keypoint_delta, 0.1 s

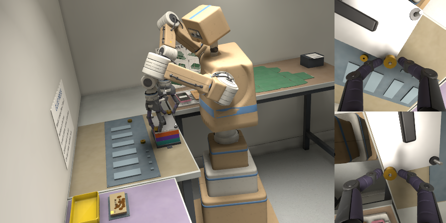R -80 711 1687, 0 100 0, -99 0 12, 31, tips 0 -24 146, 0 23 147. L -141 710 1504, 0 100 0, 64 0 -77, 31, tips 0 24 146, 0 -23 147. Base. Camera 810, -5 39 92, 99 12 0

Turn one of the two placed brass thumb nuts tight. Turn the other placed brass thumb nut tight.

R500499500494501515504501484t500501500i500499500 L500500499507501516492501486t500499500i500501500 B500500500
